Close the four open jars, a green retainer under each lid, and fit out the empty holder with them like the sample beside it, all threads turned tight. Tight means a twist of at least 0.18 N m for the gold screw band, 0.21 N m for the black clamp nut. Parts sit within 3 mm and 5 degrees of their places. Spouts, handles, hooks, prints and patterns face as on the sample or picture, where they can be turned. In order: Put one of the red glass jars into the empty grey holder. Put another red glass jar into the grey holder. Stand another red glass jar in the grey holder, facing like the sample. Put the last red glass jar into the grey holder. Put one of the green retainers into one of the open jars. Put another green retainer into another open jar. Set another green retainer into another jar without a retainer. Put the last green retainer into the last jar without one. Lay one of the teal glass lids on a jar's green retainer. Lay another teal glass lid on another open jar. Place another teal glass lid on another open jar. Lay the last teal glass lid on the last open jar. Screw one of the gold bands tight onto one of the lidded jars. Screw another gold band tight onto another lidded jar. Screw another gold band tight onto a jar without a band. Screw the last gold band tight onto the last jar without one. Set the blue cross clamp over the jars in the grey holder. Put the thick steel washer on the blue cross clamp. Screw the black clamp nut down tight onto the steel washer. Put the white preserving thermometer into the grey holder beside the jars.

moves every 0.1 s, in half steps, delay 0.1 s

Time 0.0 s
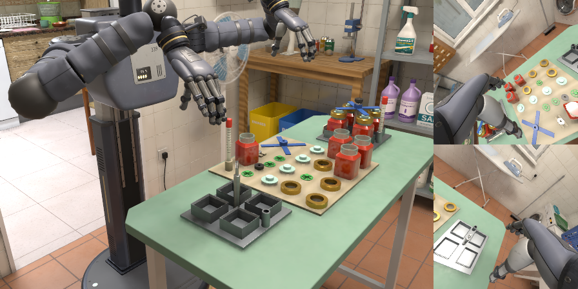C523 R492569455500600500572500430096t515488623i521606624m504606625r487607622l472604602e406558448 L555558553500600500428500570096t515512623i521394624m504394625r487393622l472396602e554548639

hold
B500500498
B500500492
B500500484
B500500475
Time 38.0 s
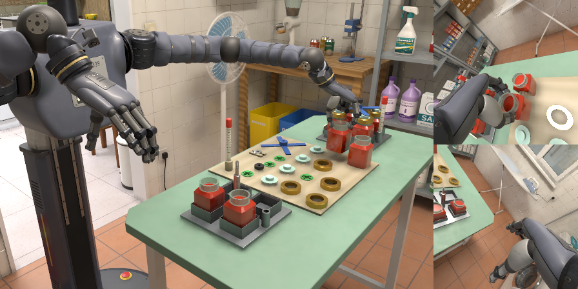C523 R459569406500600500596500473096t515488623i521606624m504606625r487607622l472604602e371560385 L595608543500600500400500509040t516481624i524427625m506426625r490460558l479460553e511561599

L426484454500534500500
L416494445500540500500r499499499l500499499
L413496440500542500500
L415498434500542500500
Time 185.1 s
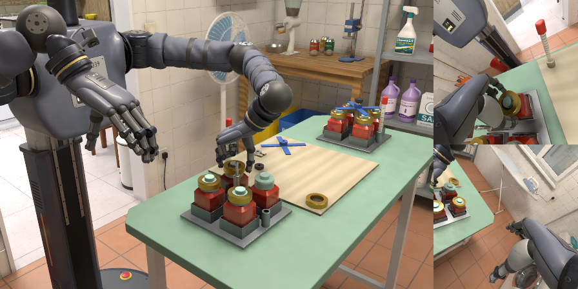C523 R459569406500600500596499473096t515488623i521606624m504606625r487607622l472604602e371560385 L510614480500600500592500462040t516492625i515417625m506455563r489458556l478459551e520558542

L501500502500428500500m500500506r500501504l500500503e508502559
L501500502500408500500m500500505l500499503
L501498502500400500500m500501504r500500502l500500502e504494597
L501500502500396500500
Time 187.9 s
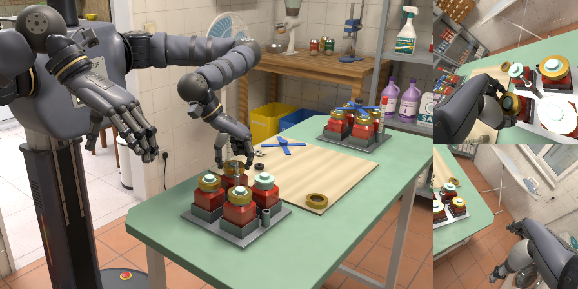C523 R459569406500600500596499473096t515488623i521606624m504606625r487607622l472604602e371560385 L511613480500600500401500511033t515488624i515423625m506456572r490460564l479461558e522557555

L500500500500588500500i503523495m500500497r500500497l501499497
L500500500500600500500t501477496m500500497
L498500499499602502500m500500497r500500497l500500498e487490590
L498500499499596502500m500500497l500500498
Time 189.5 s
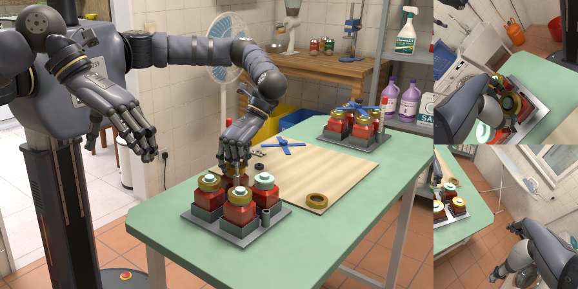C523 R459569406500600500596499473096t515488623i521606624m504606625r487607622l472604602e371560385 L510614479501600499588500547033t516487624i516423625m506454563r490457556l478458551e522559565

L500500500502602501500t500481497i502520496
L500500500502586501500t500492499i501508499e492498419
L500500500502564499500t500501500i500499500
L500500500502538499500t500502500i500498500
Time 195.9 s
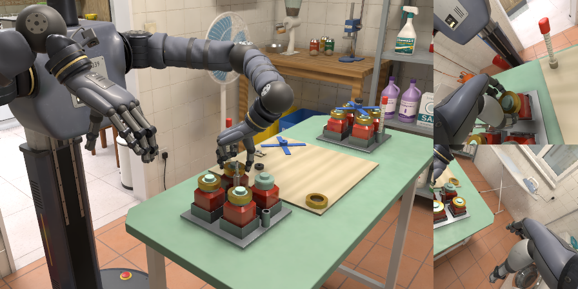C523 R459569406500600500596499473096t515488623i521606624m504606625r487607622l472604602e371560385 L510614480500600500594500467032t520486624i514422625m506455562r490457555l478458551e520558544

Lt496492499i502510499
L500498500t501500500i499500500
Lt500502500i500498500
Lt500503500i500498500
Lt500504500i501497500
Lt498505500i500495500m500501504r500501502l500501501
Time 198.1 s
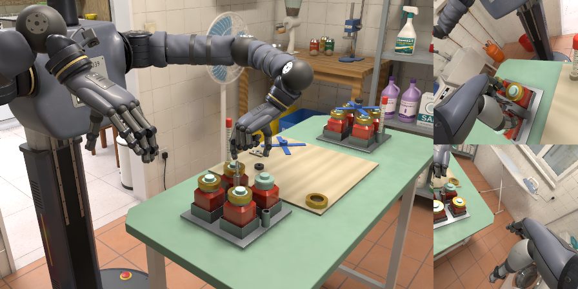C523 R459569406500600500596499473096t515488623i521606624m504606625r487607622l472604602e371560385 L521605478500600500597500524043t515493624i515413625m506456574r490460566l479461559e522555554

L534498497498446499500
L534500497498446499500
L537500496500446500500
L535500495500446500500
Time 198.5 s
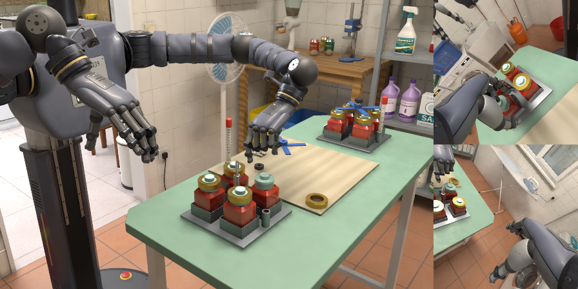C523 R459569406500600500596499473096t515488623i521606624m504606625r487607622l472604602e371560385 L529605477500600500579500561043t515493624i515413625m506456574r490460566l479461559e522554562

L535500495499446498500e498488535
L535500495499446498500e495482532
L534504497500446500500
L534512497500446500500
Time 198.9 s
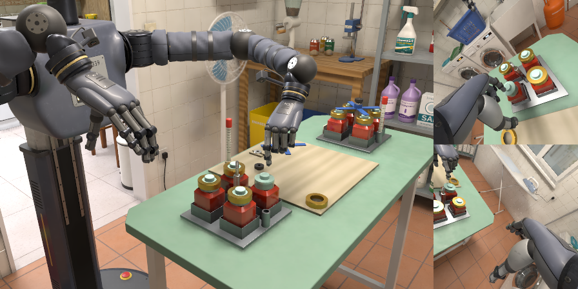C523 R459569406500600500596499473096t515488623i521606624m504606625r487607622l472604602e370560385 L537605476500600500548500588043t515493624i515413625m506456574r490460566l479461559e521552569

L537520496500444500500
L535528495500444500500
L534532497498446499500
L534534497498446499500e499486502
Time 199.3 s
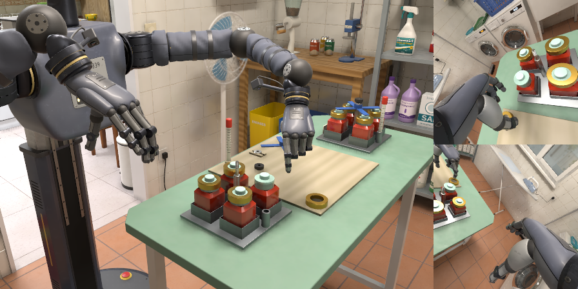C523 R459569406500600500596499473096t515488623i521606624m504606625r487607622l472604602e371560385 L545609475500600500508500600043t515493624i515413625m506456574r490460566l479461559e521552572

L533534495500446500500
L533534493500446500500
L535536495500444500500
L537536496500444500500
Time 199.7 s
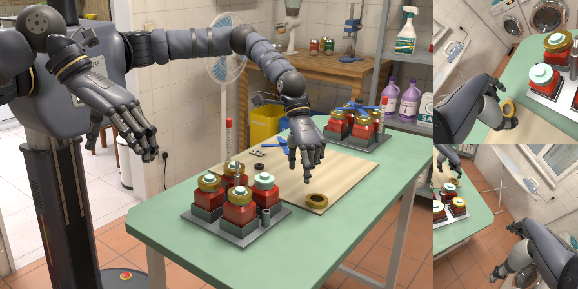C523 R459569406500600500596499473096t515488623i521606624m504606625r487607622l472604602e370560385 L552617474500600500468500595043t515493624i515413625m506456574r490460566l479461559e521549571

L535534495501444498500
L534534497501444498500
L530532496500450500500
L526528497500456500500e502508463
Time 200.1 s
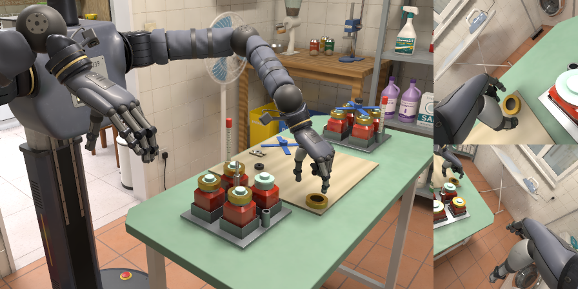C523 R459569406500600500596499473096t515488623i521606624m504606625r487607622l472604602e370560385 L560625474500600500432500573043t515493624i515413625m506456574r490460566l479461559e522550565

L520518497500468500500e501506475
L511508499500482500500e501504484
L504504501e500500492
Le499500502
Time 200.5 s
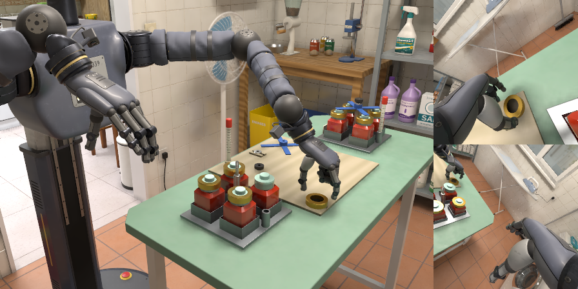C523 R459569406500600500596499473096t515488623i521606624m504606625r487607622l472604602e371560385 L564629473500600500417500555043t515493624i515413625m506456574r490460566l479461559e522552559

hold
hold
hold
hold
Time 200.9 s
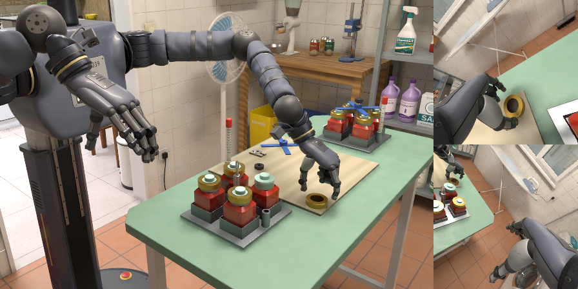C523 R459569406500600500596499473096t515488623i521606624m504606625r487607622l472604602e371560385 L564629473500600500416500555043t515493624i515413625m506456574r490460566l479461559e522552559

L498506501
L495514503
L498520501
L500520500
L500518500
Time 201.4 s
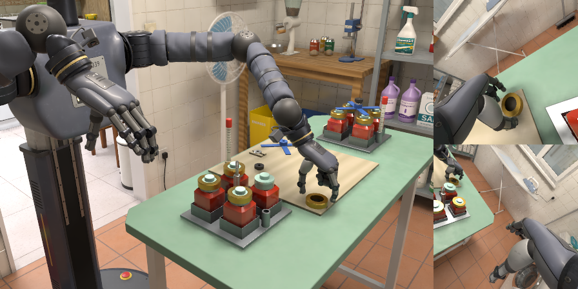C523 R459569406500600500596499473096t515488623i521606624m504606625r487607622l472604602e371560385 L564632473500600500416500555043t515493624i515413625m506456574r490460566l479461559e522553559

L500512500t500496500i500504500
L500506500i500505500
L500504500t500496500i500505500
Lt500496500i500505500
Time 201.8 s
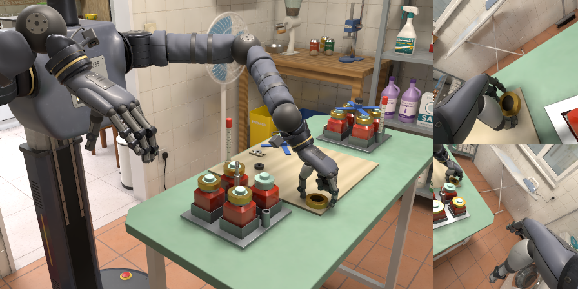C523 R459569406500600500596499473096t515488623i521606624m504606625r487607622l472604602e371560385 L564635473500600500416500555039t515490624i515416625m506456574r490460566l479461559e522555558

Li500505500
Lt500497500i500505500
hold
Lt501488499i501511499m500500498r500500498l500500498
Lt501480497i502519497m500500497r500500497l501500497
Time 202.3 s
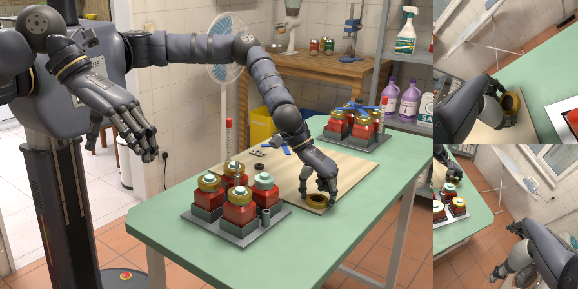C523 R459569406500600500596499473096t515488623i521606624m504606625r487607622l472604602e371560385 L564635473500600500416500555034t515488624i515421625m506456574r490460566l479461559e522555558

Lt501478497i502521496m500500497
L500494500t502477496i503523495m500500497r500500497l501499497
L498486499m500500497r500500497
L498466499500498500500t502477496m500500497l500500498
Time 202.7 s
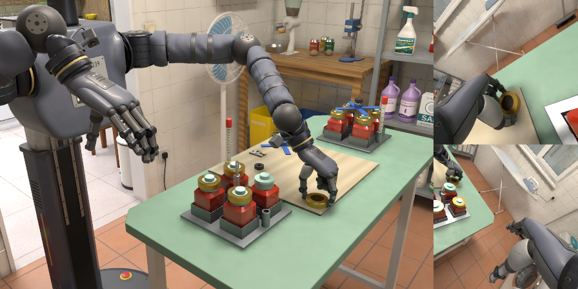C523 R459569406500600500596500473096t515488623i521606624m504606625r487607622l472604602e371560385 L564634473500600500416500555032t515486624i515422625m506456570r490460562l479460556e522555558

L496446501500494500500m500500497r500500497l500500498
L484428498500486500500e498458506
L471418492500476500500m500500497r500499497l500499498
L456416487500462500500
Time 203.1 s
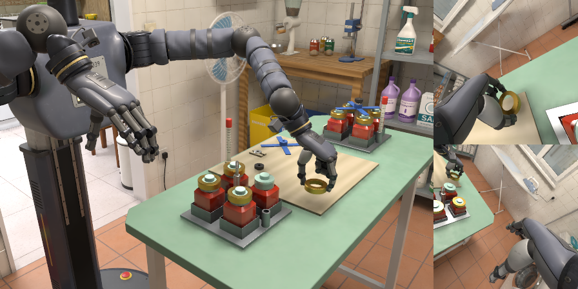C523 R459569406500600500596500473096t515488623i521606624m504606625r487607622l472604602e371560385 L561622473500600500412500548032t515486624i516422625m506456567r490460559l479460553e522549560

L446420485500452500500m500500497l500499498
L442436484502448501500m500499498r499499499e493460452
L440456483502446501500e490464439
L440478483502444501500
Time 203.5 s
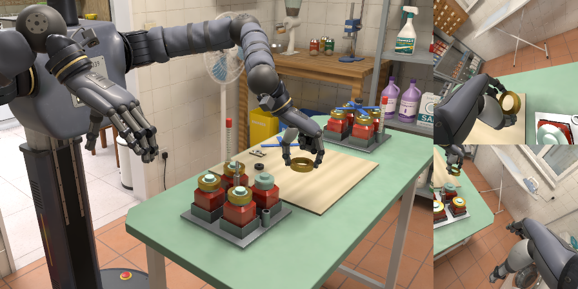C523 R459569406500600500596500473096t515488623i521606624m504606625r487607622l472604602e371560385 L550606470500600499401500515032t515486624i516422625m506455563r490459557l478459551e521540555

L440492483502444501500m500500499r500499499
L440500485502444501500
L440502485500448500500
L448504485500454500500
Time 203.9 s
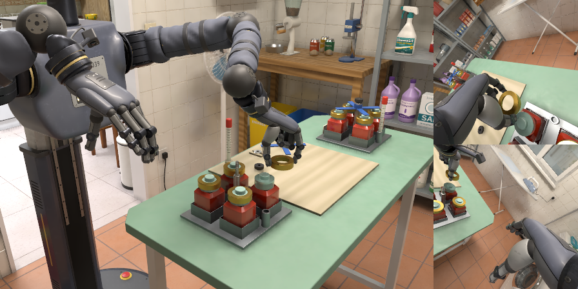C523 R459569406500600500596500473096t515488623i521606624m504606625r487607622l472604602e371560385 L537604466501600500404501473032t515486624i516422625m506455563r490458556l478459551e518538540

L458506488499460502500e485506450
L473512492501474502500
L486514498502488501500
L496510501
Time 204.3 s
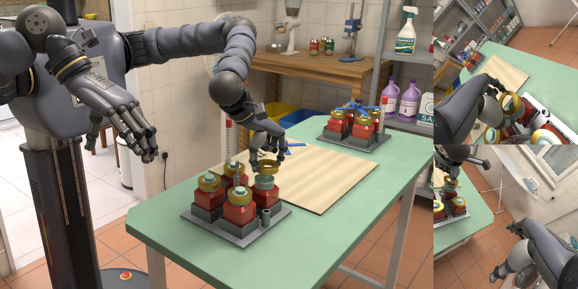C523 R459569406500600500596499473096t515488623i521606624m504606625r487607622l472604602e371560385 L529606464500600500413500450032t515486624i516422625m506455562r490458556l478459551e515539530

L499504502
Lt503477496i501522495r500499500
hold
L500500500
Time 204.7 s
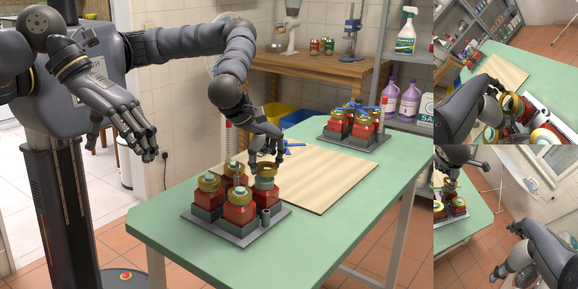C523 R459569406500600500596499473096t515488623i521606624m504606625r487607622l472604602e371560385 L529607464500600500414500450032t515486624i515422625m506455562r490457556l478459551e515540529

L498504501
L497510503
L497516503
L498520501
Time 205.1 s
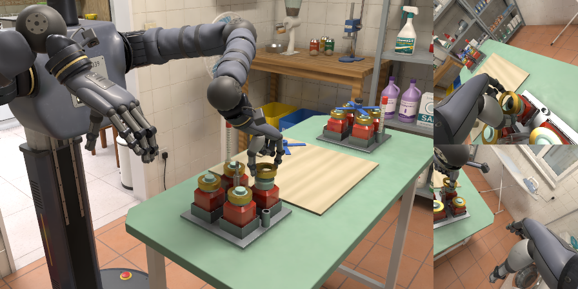C523 R459569406500600500596499473096t515488623i521606624m504606625r487607622l472604602e371560385 L528609465500600500414500450032t516486624i514422625m506455562r490457556l478459551e515541529

L500520500
L500516500
L500512500
L500508500t500477496
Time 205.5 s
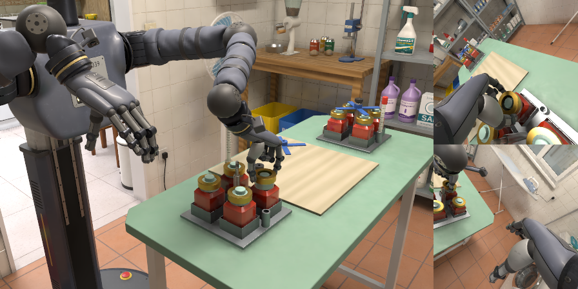C523 R459569406500600500596499473096t515488623i521606624m504606625r487607622l472604602e370560385 L528613465500600500414500450032t516486624i514422625m506455562r490457556l478459551e516543529

L500504500
hold
hold
L500502500500520500500
L500502500500544500500
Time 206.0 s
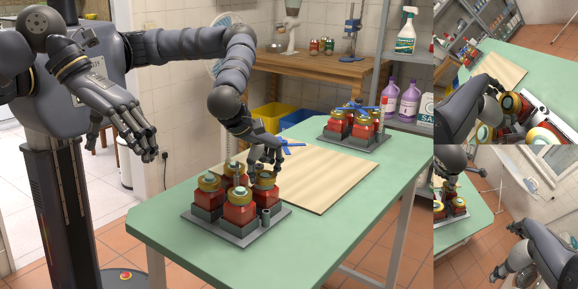C523 R459569406500600500596499473096t515488623i521606624m504606625r487607622l472604602e371560385 L528613465500600500414500450032t516486624i514422625m506455562r490457556l478459551e516544529

L502502501500572500500e514480552
L502502501500592500500
L502502501500600500500
L502502499500600500500e515496587
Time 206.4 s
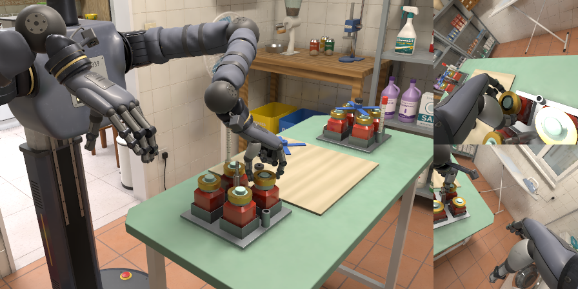C523 R459569406501600500596499473096t515488623i521606624m504606625r487607622l472604602e370560385 L528613464500600500400500497032t516486624i514423625m506455562r490457556l478459551e519541539

L502502499500602500500t499477496e509494586
L502502499498600499500
L502502499498590499500e501502561
L502502499500580500500e498488537
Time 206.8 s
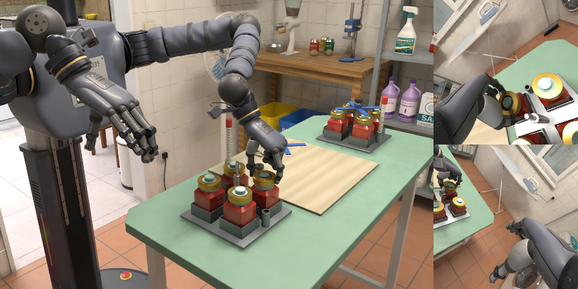C523 R459569406500600500596499473096t515488623i521606624m504606625r487607622l472604602e370560385 L528613464500600501425500566032t515487624i514423625m506455562r490457556l478459551e521540557

L502502499500574500500
L504502499498568501500
L504502499498562501500
L503502497498562499500e506548508
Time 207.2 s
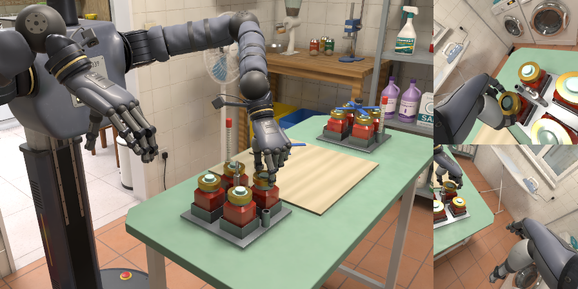C523 R459569406501600500596499473096t515488623i521606624m504606625r487607622l472604602e370560385 L528614464500600501472499596032t515487624i514423625m506455562r490457556l478459551e521539563

L503502497500566500500e508578502
Re502500501 L502502499499570502500e506594493
L502502499499576502500e501588475
L502502501500586500500
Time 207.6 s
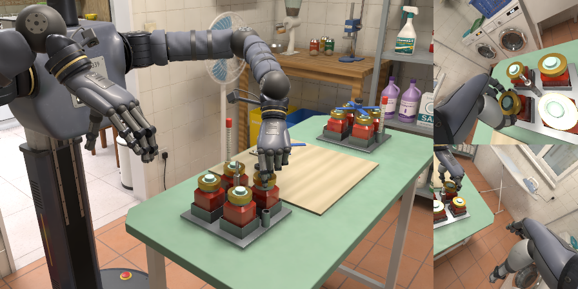C523 R459569406500600500596499473096t515488623i521606624m504606625r487607622l472604602e371560385 L528614464500600500520500598032t515487624i514423625m506455562r490457556l478459551e522553563

L500504500500596500500
L501502498499602502500
L499502498501596502500t499484498i502515498
L498502499501578502500t500496500i501503500
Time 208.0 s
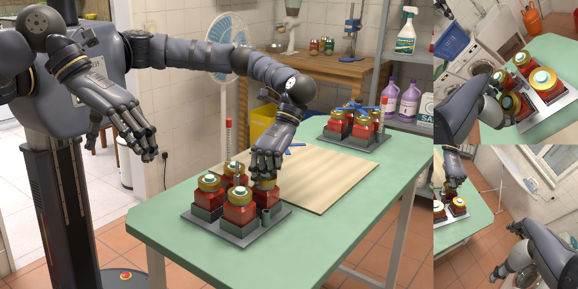C523 R459569406500600499596499473096t515488623i521606624m504606625r487607622l472604602e371560385 L528614464501600500578500563032t515486624i514422625m506455562r490457556l478459551e521562549

L498502499500554500500t500501500i500499500
L498502499500528500500t500502500i500498500
Lt499504500i499497500
L500500500t499505500i500495500m500500501r500500501l500500501
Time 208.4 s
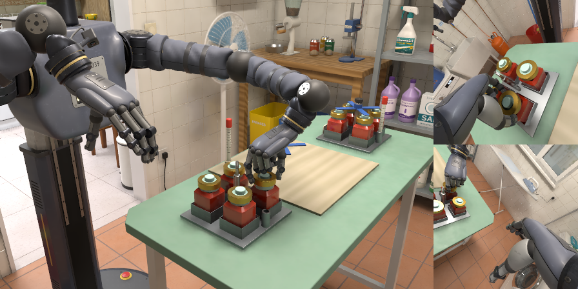C523 R459569406500600500596499473096t515488623i521606624m504606625r487607622l472604602e371560385 L528614464500600499597500526036t515488625i515420625m506455562r490457556l478459551e518563536

L500500500502494501500i500495500m500501505r500502503l500500503
L500498500502474501500t500501500m500501506r500503504l500501503
L499500502500450500500m500500506r500502507l501502505e515498558
L501500502498424499500m500500506l500501503
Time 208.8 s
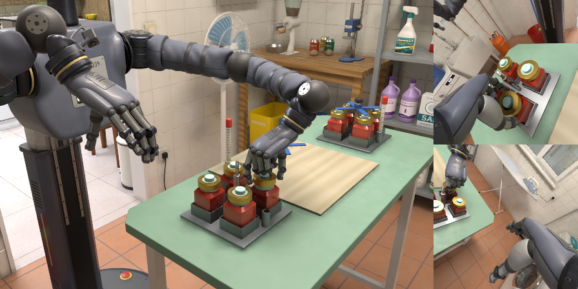C523 R459569406500600500596499473096t515488623i521606624m504606625r487607622l472604602e371560385 L528614463500600500593500538042t515493625i514415625m506456568r490459560l478459554e520563541

L501498502500406500500m500500505r500500504l500500503
L501498502500400500500m500500504r500500502l500500502e508488596
L499498502498402499500m500500502r500500502e504472580
Re502500501 L498498499498412499500e501460561
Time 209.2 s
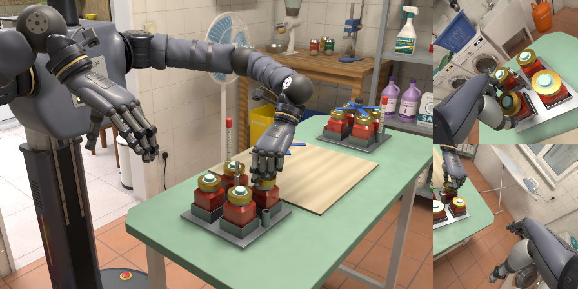C523 R459569406500600500596500473096t515488623i521606624m504606625r487607622l472604602e371560385 L529614464500600501555499583041t515492625i514415625m506456573r490460565l478460557e522562557

L498498499498422501500l501500501
L500500500498426501500
L500498500498428499500e499458512
L499500502500430500500
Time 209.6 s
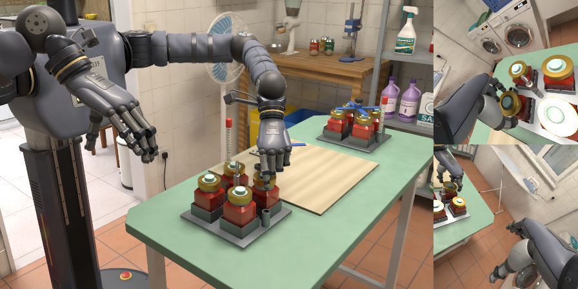C523 R459569406500600500596500473096t515488623i521606624m504606625r487607622l472604602e371560385 L528614464500600500497500600041t515492625i514415625m506456574r490460566l479460559e522554566

L500498500500428500500l500501501
L501500498500422500500
L502500499500416500500e502494457
L502498499500406500500
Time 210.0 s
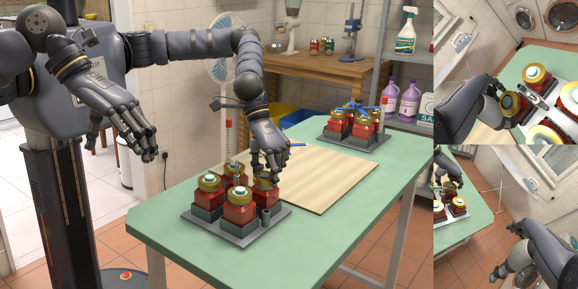C523 R459569406500600500596499473096t515488623i521606624m504606625r487607622l472604602e371560385 L528614464500600500446500584041t515492625i514415625m506456574r490460566l479461560e522550564

L500498500500400500500
L500500500500396500500e494506413
L502500501500396500500
L500500500502396501500e483512406
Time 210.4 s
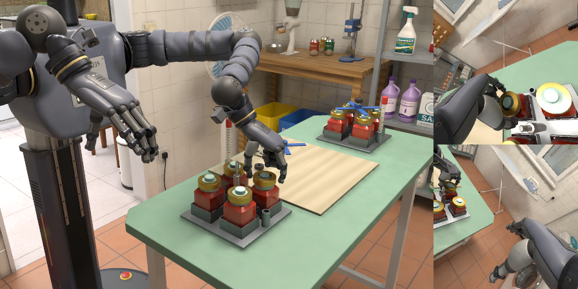C523 R459569406500600500596499473096t515488623i521606624m504606625r487607622l472604602e371560385 L529614464500600499404500527041t515492625i514415625m506456574r490460566l479461560e521550549

L500500500502398501500t500498500i500504500
Re498500499 L498500501502416501500t500496500i500505500e478498425
L498502501502438501500i500505500e480480445
L500498500502464501500t500496500i500505500
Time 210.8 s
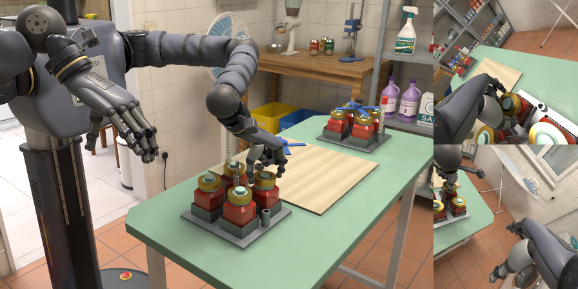C523 R459569406500600500596499473096t515488623i521606624m504606625r487607622l472604602e370560385 L529614464500600500410500457038t515490625i514418625m506456574r490460566l479461560e517552532

Lt500502500i500505500
Lt501501500i501501500
Lt501492499i501507499m500500499r500500499l500499499
L500500500500504500500t501483498i502515498m500500497r500500497l501500497
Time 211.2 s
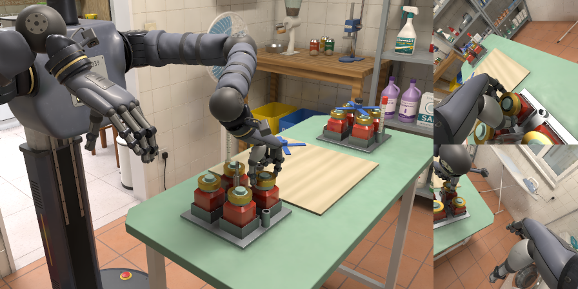C523 R459569406500600500596499473096t515488623i521606624m504606625r487607622l472604602e370560385 L529613464500600501418501443036t515491625i515421625m506456574r490460566l479461560e516550528

L500500500500520500500t501477497i502521496e504488514
L500500500500542500500t501479497m500500497r500500497l501500497
L500500500498568501500t501477496i502523495m500500497r500500497l501500497
L502500501499590502500m500500497r500500497e520480574
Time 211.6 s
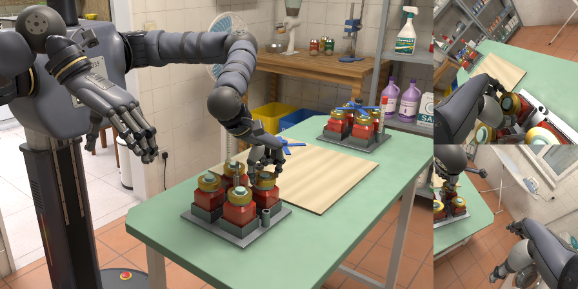C523 R459569406500600500596500473096t515488623i521606624m504606625r487607622l472604602e370560385 L529614464500600501410501457033t515488624i515423625m506456571r490460563l479461557e517548531

L501500502500600500500m500500497r500500497l500500498
L499500502500602500500
L500500500500604500500m500500497r500499497l500499498e511494593
L500500500499602502500
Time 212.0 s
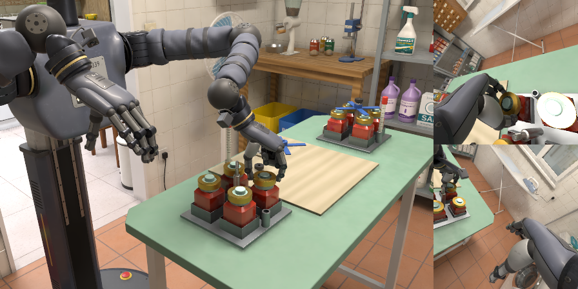C523 R459569406500600500596499473096t515488623i521606624m504606625r487607622l472604602e370560385 L529614464500600501404500526033t516487624i514423625m506456567r491460560l479461554e521546548

L501500502498596501500t499477497m500500497l500499498e501500569
L501500502498588501500r499499498e498488551
L501500502500580500500
L502502501500570500500m500499499r499499499l500499499
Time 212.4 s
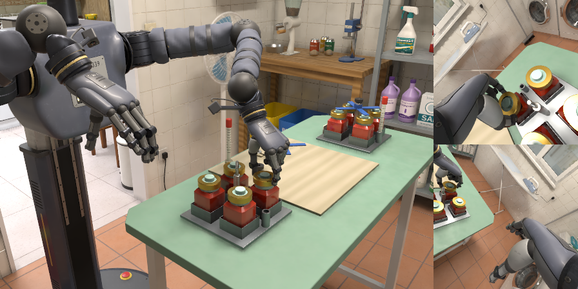C523 R459569406500600500596499473096t515488623i521606624m504606625r487607622l472604602e370560385 L528614464500600500445500584033t516487624i514423625m506456564r490459557l479460552e521544562

L502500501499566502500
L504500501499564502500
L502500499499566502500r500498499l500499500e504560499
Re498500499 L502500499499570502500e503580488
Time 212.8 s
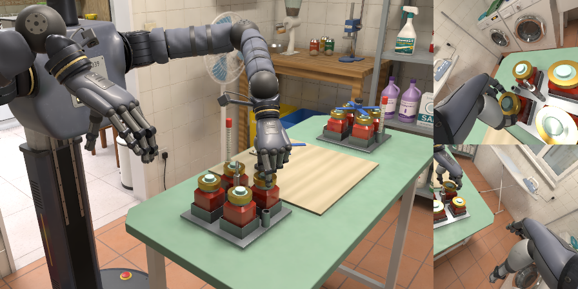C523 R459569406500600500596499473096t515488623i521606624m504606625r487607622l472604602e370560385 L528614464501600500494500600033t516487625i514423625m506455563r490458556l478459551e521546565

L502502501499576502500e499580473
L501502502502588501500
L500502500502600501500
L500502500500604500500t498478496i504523496
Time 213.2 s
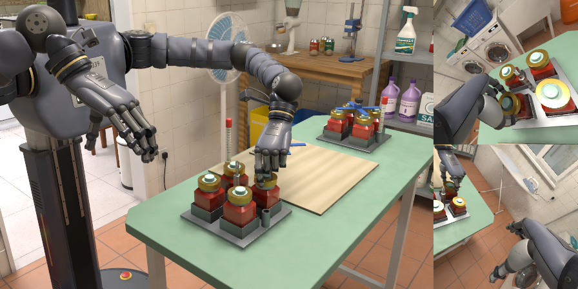C523 R459569406500600500596499473096t515488623i521606624m504606625r487607622l472604602e370560385 L528614464500600500549500587033t516487625i514423625m506455563r490457556l478458551e522561559

L500502500500596500500t498487498i502514498
L500500500502576501500t500498500i500503500
L500500500502552501500t501501500i499499500
L500500500502526501500t500502500i499498500
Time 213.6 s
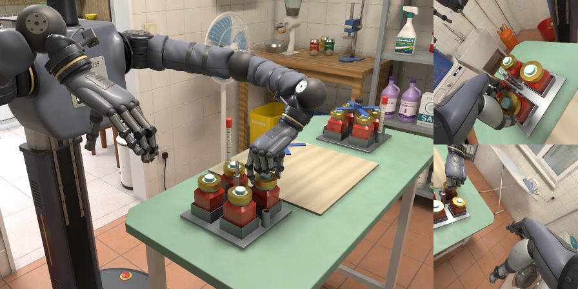C523 R459569406500600500596499473096t515488623i521606624m504606625r487607622l472604602e370560385 L528614464500600499595501532035t516488625i514422625m506455563r490457556l478458551e518564537

Lt500503500i500497500
Lt499505500i500495500m500500502r500501501l500501501
L500500500502492499500t499503500i500494500m500501505r500501502l500500503
L500500500501472498500t499501500i500497500m500500506r500502506l500501504e510494532
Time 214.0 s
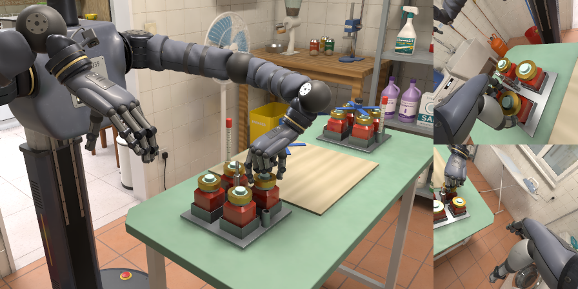C523 R459569406500600500596499473096t515488623i521606624m504606625r487607622l472604602e370560385 L528614464499600499597501525039t516491625i514418625m506455563r490457556l478458551e518564536

L499500502500448500500i501499500m500500506r500501504l501502506
L501498502500422500500m500500506r500501506
L501500502500406500500m500501505r500501505l500500502
L499500502498398499500l500500502e508488596
